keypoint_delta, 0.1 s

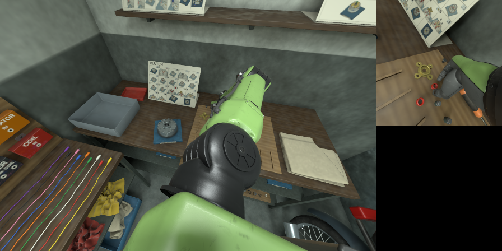R 185 676 635, 0 99 -14, -28 14 95, 14, tips 15 26 125, 16 67 126, 6 43 74, -10 40 66. Base. Head -66 52. Camera 727, 0 79 61, 100 0 0

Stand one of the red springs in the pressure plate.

R501502499498500498498501507t500500500i500500500m499500500r500500500 B500500500
